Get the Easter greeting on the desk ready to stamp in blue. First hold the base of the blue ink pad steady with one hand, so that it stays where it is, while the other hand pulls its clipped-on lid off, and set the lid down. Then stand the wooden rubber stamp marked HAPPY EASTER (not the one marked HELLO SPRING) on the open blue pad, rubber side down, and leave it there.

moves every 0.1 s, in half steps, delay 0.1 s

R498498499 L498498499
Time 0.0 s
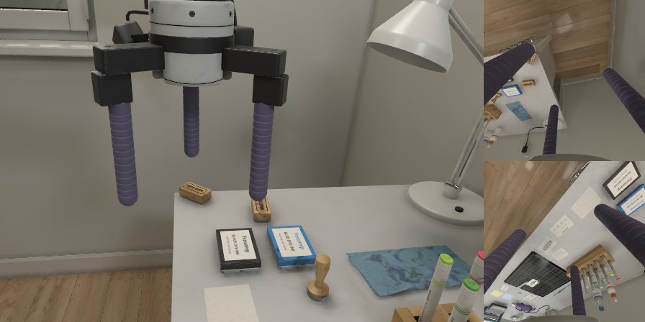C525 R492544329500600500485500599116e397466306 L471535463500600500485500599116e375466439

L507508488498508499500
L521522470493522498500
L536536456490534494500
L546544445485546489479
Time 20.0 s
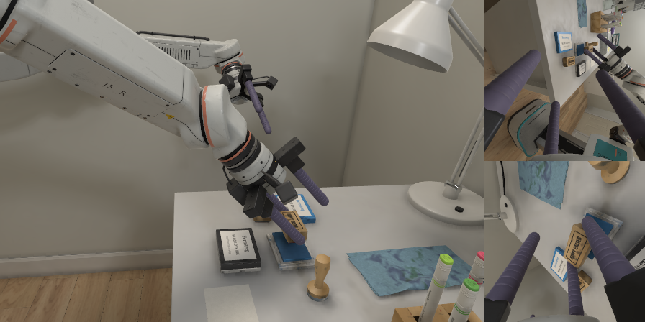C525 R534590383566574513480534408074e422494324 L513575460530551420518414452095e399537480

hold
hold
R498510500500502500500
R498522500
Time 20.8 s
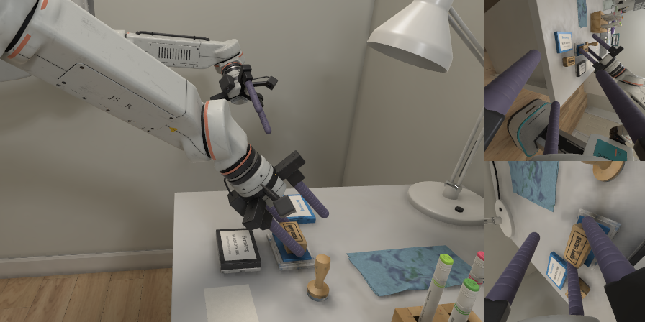C525 R534595384566574511478533408074e422496327 L513575460530551420518414452095e399537480

hold
hold
R498496499
hold
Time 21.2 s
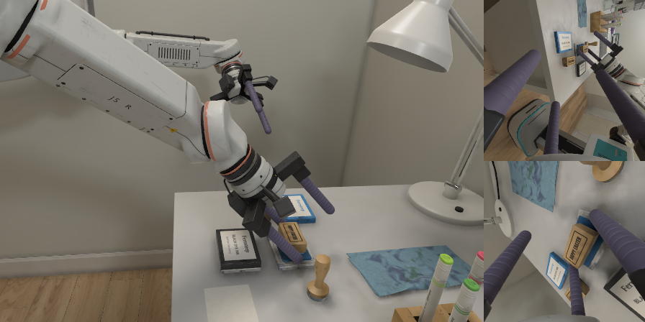C525 R534595383566574511478533408100e422496327 L513575460530551420518414452095e399537480

hold
hold
R483482496
R467464492500500500516
R450446490
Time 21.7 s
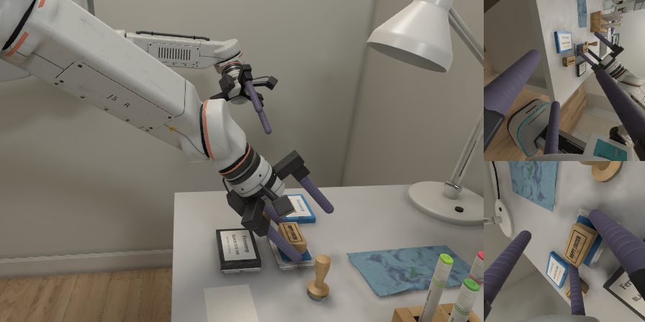C525 R533594383566574511478533408100e421495327 L513575460530551420518414452095e399537480

R437440489
R431444487
R429454487
R439464489e465464484
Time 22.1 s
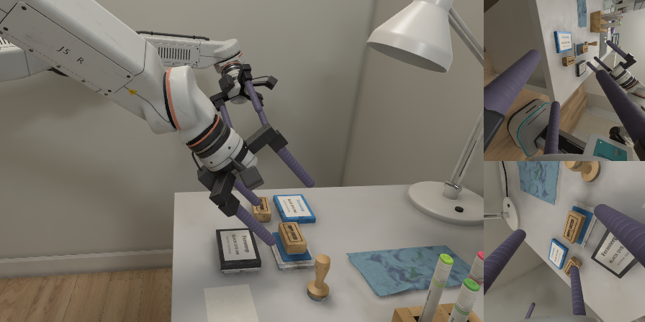C525 R520582381566574511478533408116e410480326 L512575460530551420518414452095e399537480

R456472491e479478483
R476486494
hold
hold
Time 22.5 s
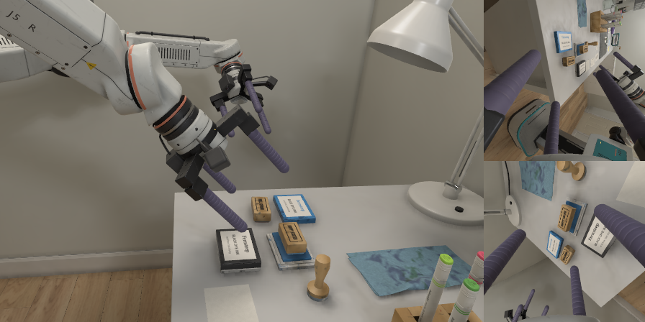C525 R511576379566574511478533408116e402473324 L512575460530551420518414452095e400537479

hold
hold
hold
hold
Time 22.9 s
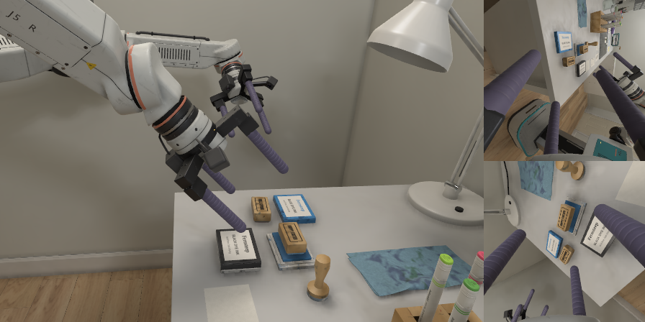C525 R511576380566574511477533408116e402473324 L513575460530551420518414452095e400537479

hold
hold
hold
hold
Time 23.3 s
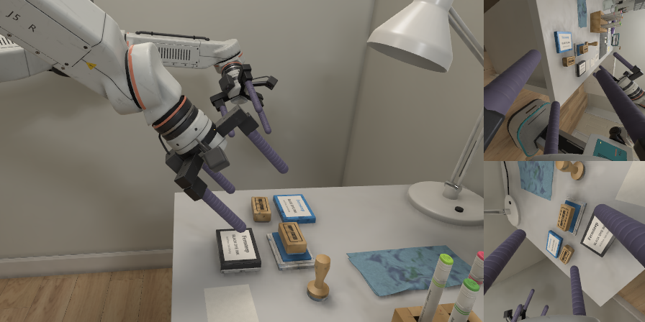C525 R511576380566574511477533408116e402473324 L512575460530551420518414452095e400537480

hold
hold
hold
hold
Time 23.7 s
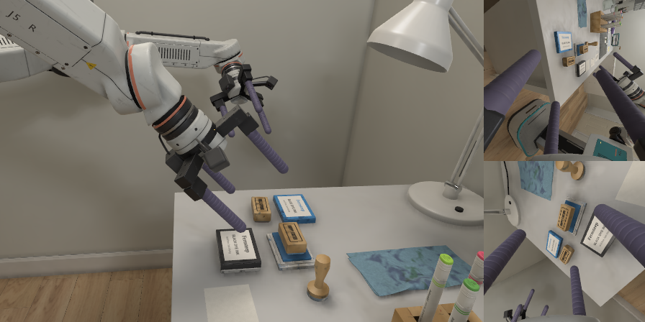C525 R511576380566574511477533408116e402473324 L512575460530551420518414452095e400537480

done
